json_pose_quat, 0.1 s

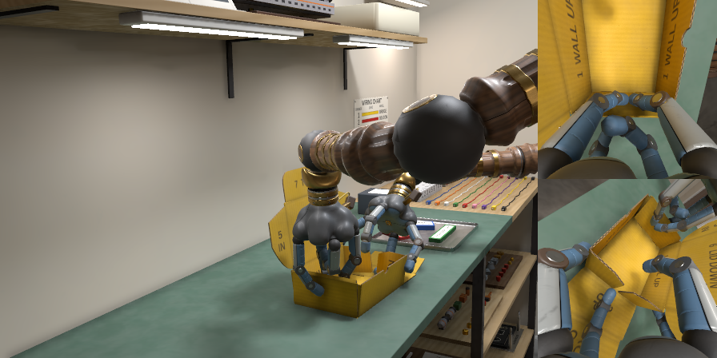R 698 -38 50, 7 77 -64, 100 -8 2, 159, tips 0 -91 180, 50 0 179, 1 87 178, -38 -7 181. L 703 181 56, 0 -12 -99, -75 -66 8, 20, tips 0 16 179, 13 3 180, -1 -23 180, 26 0 113. Base. Camera 203 1202 472, 52 -84 -17, -85 -53 -3
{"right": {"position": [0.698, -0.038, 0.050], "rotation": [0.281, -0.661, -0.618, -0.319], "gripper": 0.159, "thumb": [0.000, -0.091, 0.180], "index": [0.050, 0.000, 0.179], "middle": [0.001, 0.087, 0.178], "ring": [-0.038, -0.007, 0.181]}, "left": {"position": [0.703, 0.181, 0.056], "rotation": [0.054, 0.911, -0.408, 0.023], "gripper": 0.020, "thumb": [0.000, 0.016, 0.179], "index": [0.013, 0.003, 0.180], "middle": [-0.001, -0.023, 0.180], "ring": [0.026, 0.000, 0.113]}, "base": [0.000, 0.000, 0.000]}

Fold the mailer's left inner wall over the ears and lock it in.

{"right": {"position": [0.697, -0.038, 0.046], "rotation": [0.283, -0.659, -0.618, -0.322], "gripper": 0.144, "thumb": [0.000, -0.088, 0.180], "middle": [0.002, 0.078, 0.178], "ring": [-0.050, -0.007, 0.183]}, "left": {"position": [0.703, 0.181, 0.052], "rotation": [0.044, 0.912, -0.409, 0.015], "gripper": 0.002, "thumb": [0.000, 0.006, 0.176], "index": [0.009, 0.000, 0.177], "middle": [0.006, -0.013, 0.175], "ring": [0.025, 0.000, 0.114]}, "base": [0.000, 0.000, -0.001]}
